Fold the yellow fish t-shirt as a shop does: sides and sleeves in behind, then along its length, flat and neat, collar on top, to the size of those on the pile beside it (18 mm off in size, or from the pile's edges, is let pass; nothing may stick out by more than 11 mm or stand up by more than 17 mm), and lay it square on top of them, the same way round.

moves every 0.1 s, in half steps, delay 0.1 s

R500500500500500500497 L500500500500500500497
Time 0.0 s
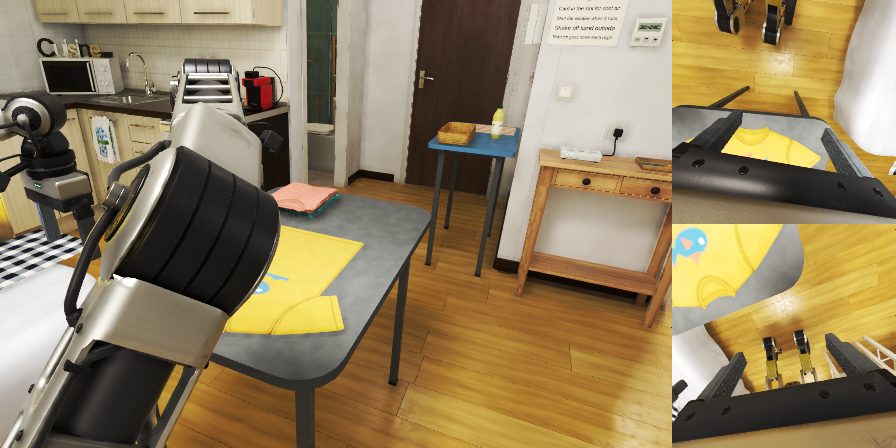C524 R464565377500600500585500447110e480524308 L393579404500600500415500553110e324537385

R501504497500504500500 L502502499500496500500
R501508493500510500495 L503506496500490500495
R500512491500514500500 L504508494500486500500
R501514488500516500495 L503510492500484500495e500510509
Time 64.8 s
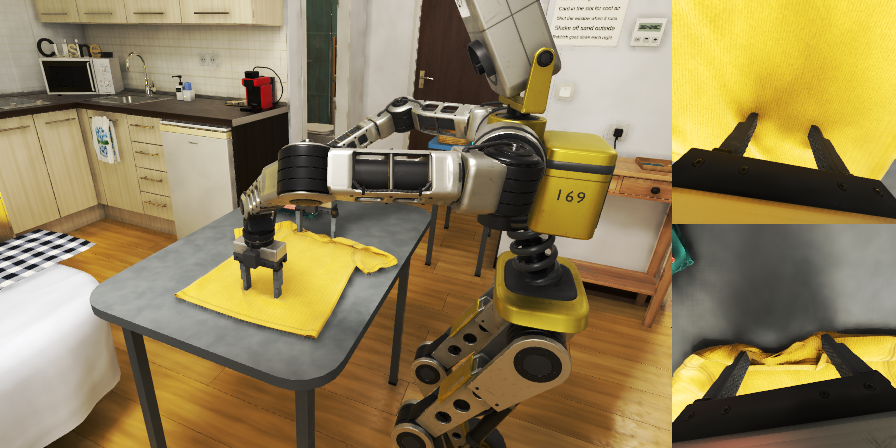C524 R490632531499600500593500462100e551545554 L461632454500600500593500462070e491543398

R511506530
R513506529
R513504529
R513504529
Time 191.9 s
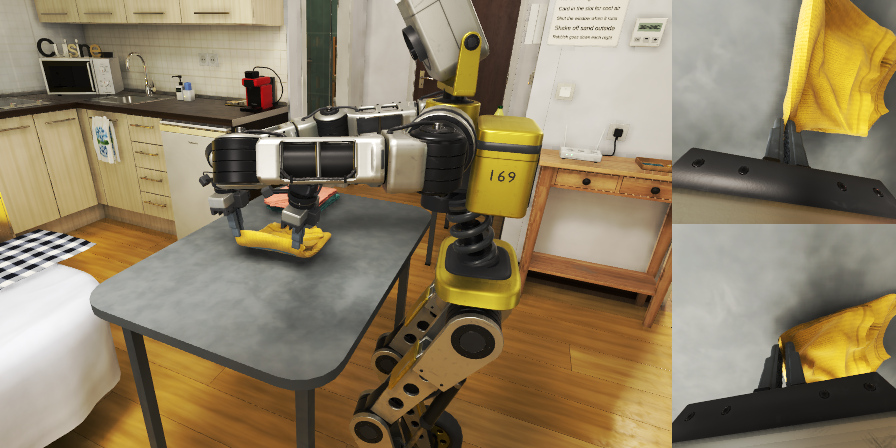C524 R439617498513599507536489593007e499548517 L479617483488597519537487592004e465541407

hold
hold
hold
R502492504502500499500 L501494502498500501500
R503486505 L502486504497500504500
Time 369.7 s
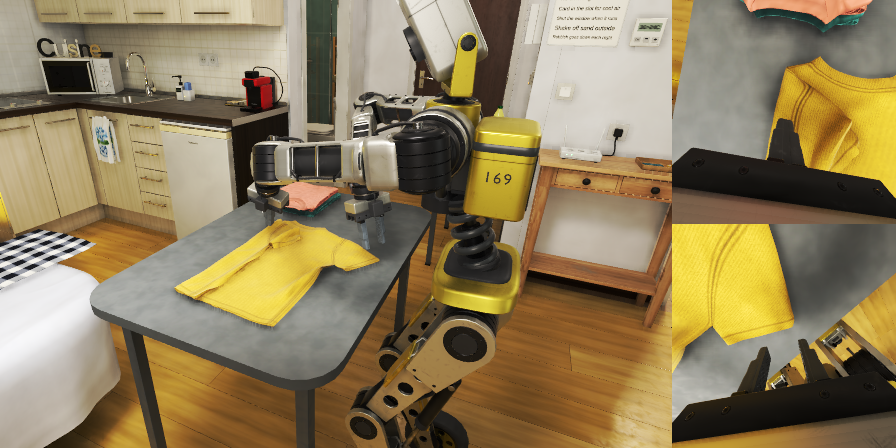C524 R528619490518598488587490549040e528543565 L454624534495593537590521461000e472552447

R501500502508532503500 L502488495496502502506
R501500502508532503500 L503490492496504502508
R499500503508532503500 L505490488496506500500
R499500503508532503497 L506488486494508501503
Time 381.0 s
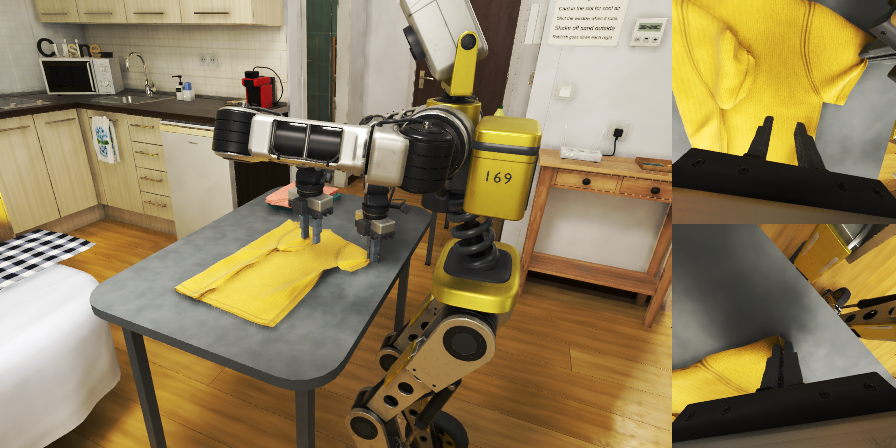C524 R528632493500600500553500415003e531560563 L486614483500600504576502435030e461532416

L481488402495486498500e502480407
L480494407495488498500e508484415
L480500416496490500500
L480502421498490501500
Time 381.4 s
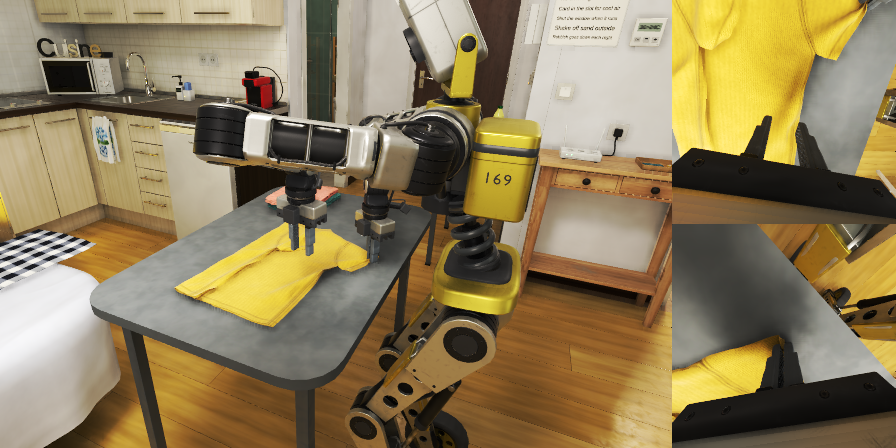C524 R528632493500600500553500415003e530560563 L482612462500600501582500443034e462529396

L480506425498490501500
L480510430500490500500
L479512432499492498500
L479512437497492499500
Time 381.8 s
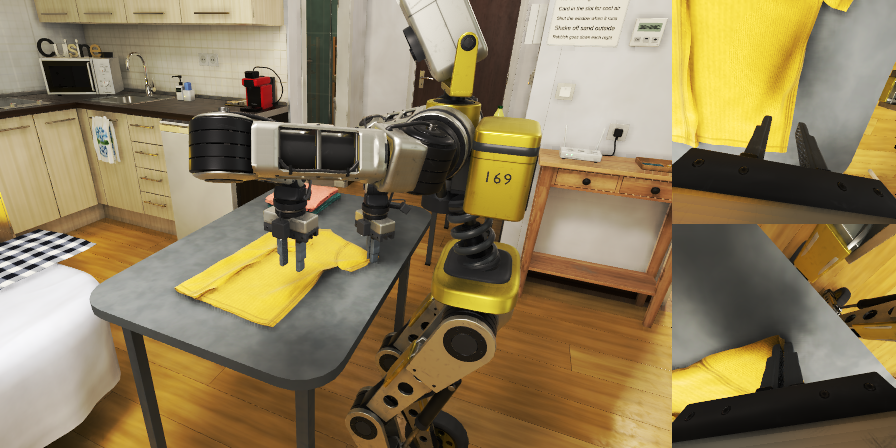C524 R528632493500600500553500415003e530560563 L478613446500600501586500449034e467531378

L482514442498492501500
L482516446500492500500
L483516453500494500500e531520451
L483516457498494501500e528522459
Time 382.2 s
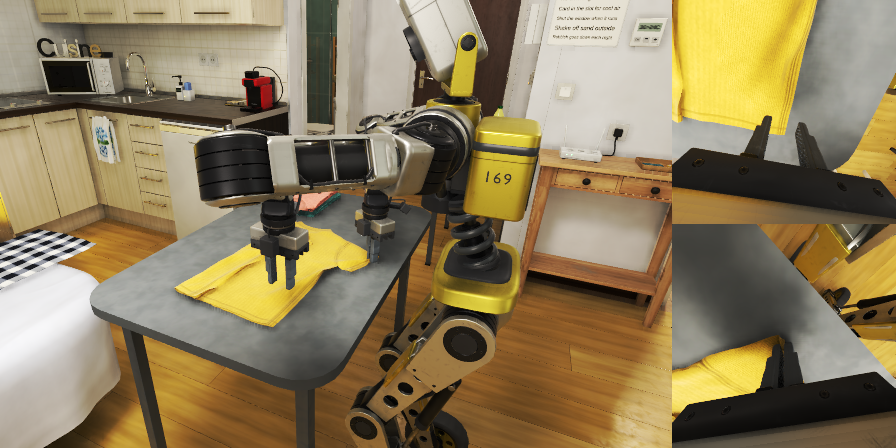C524 R528632493500600500553500415003e530560563 L473616433501600501589500454034e474534365

L485514463498494501500e524514468
L489512470
L494506483500498500500
hold
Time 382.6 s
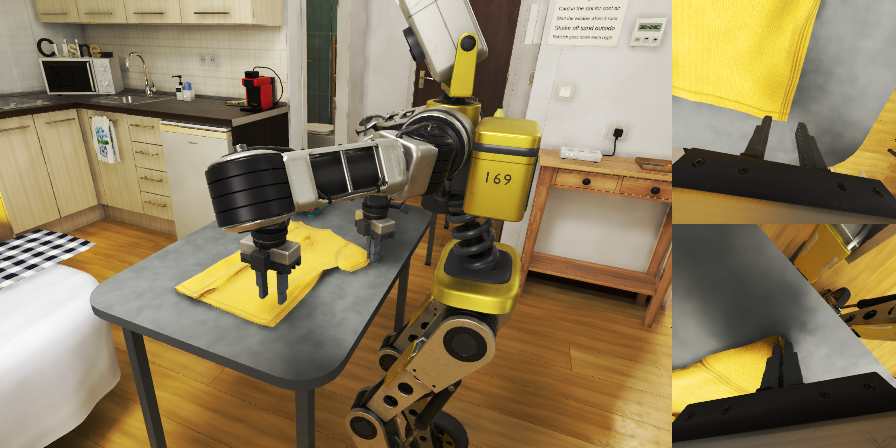C524 R528632493500600500553500415003e530560563 L471619426500600500590500457034e478537360

hold
hold
hold
L500508500
L500516500500502500500
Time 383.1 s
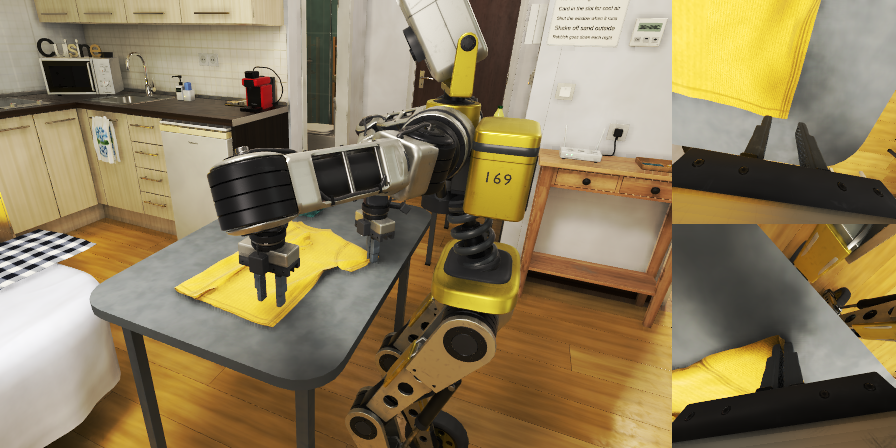C524 R528632493500600500553500415003e530560563 L470620426500600500591500458034e478537360

L500522500
L500526500500502500500
L500528500
L502530499500502500500
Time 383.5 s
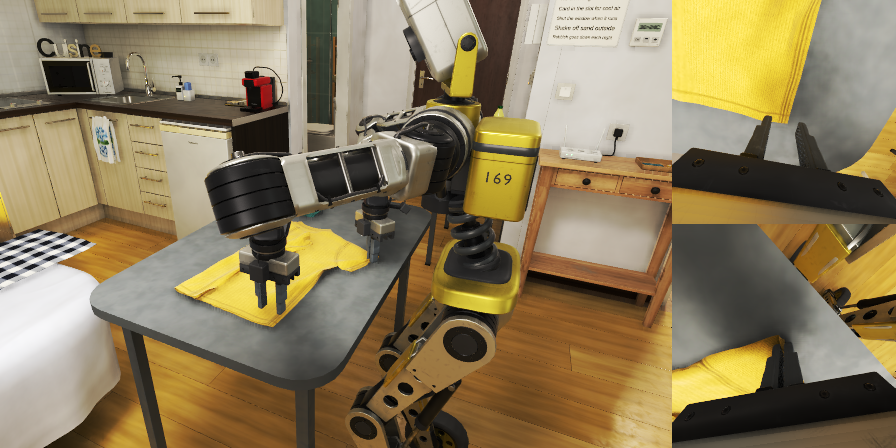C524 R528632493500600500553500415003e530560563 L471625426500600500590500456034e477539361

L501530497e499518503
L501528497500502500500e499520503
L500522500e497512504
L500516500501502502500e498510505
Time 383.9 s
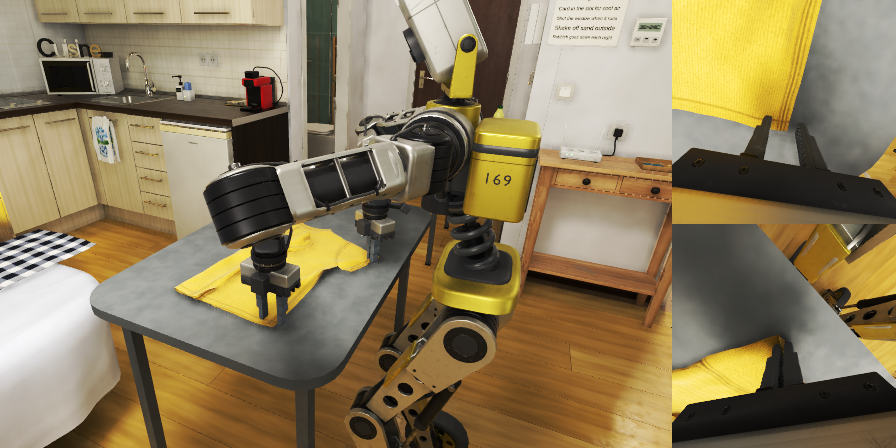C524 R528632493500600500553500415003e530560563 L471631426500600500589500455034e476542362

L500510500
L500504500500500500494
L496502502
L495502503500500500494
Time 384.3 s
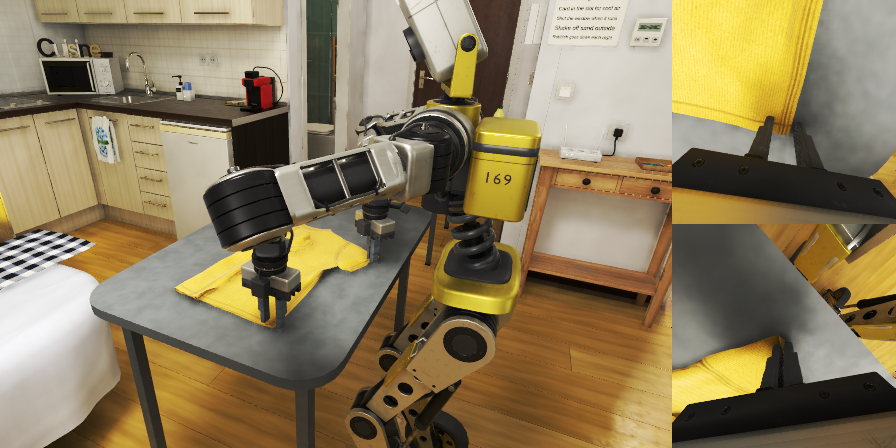C524 R528632493500600500553500415003e530560563 L471632426500600500589500455028e476543363

L494502501
L494502501499500498490
L493502504499500498490
L493502504500500500497
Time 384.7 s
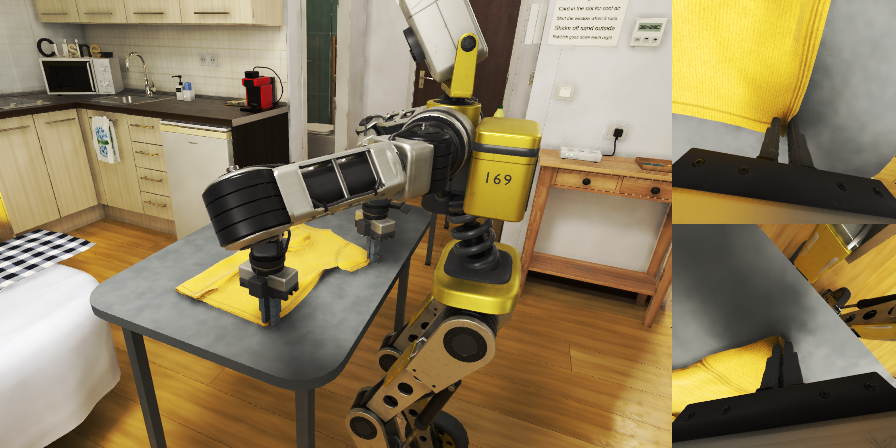C524 R528632493500600500553500415003e530560563 L469632426500600500589500454012e475543363

L492502502
L492502502500500500495
L493502504
L493502504
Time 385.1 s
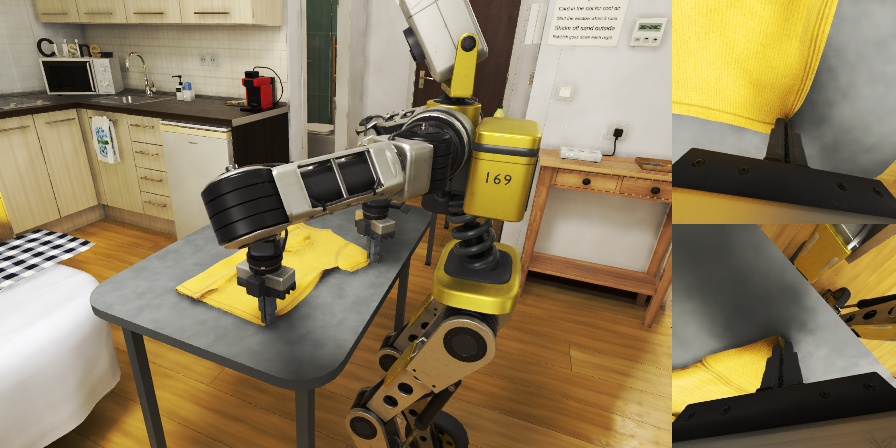C524 R528632493500600500553500415003e530560563 L468632427500600500589500455002e475543364

hold
hold
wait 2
R496494502499496498500 L498498501
R491484505499494498500 L496494502
